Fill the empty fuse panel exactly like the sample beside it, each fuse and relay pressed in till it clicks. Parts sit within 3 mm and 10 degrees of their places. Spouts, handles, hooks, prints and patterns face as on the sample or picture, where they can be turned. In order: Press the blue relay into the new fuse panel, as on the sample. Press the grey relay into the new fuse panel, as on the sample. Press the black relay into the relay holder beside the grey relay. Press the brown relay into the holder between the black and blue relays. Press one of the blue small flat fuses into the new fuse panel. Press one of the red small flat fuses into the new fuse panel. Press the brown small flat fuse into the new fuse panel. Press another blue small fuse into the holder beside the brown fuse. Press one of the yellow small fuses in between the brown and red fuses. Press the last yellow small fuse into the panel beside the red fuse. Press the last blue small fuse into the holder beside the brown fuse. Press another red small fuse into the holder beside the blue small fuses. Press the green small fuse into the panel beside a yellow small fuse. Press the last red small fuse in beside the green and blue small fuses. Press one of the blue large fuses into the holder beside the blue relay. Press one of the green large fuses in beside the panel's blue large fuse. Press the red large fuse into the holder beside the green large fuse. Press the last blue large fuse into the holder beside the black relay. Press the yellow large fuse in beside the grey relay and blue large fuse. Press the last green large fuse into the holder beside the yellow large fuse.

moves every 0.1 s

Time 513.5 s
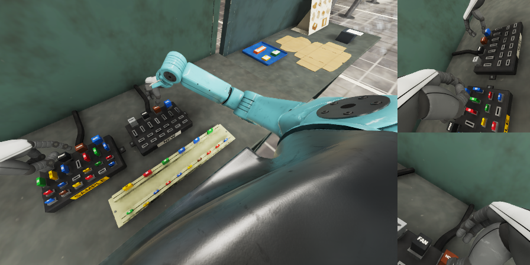C557 R451604358477596488438495578035t515522624i523572625m507572625e544584328 L406582271500600496503496400000t533422595i529390621m506460564e379545182

L475484454502489500500
L477485456501491500500
L479487461501492500500
L485491471501493500500
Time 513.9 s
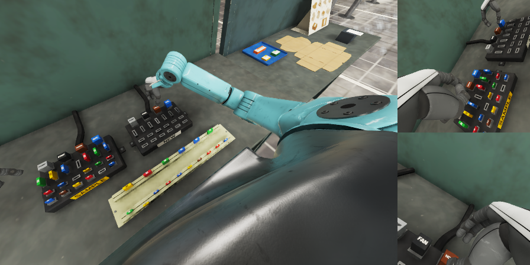C557 R451604358477596488438495578035t515522624i523572625m507572625e544584328 L396575252500600499518499402000t533422595i529390621m506460564e387537158

L490494481501496500500
L495497491500498500500
hold
hold
